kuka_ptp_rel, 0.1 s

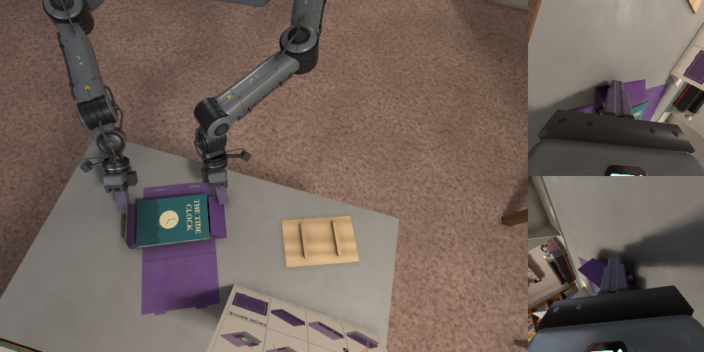R joints 83 28 -103 61 -28 -16 15, 793 -194 23, 73 14 -67, -65 -17 -74, 0. L joints 87 5 -101 53 -66 -30 62, 719 89 24, 55 21 -81, 78 21 59, 0. Torso joints 380. Base. Camera 975 200 890, -38 0 -93, -14 99 6

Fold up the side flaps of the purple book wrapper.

R: GRIP(0.4)
L: GRIP(0.4)
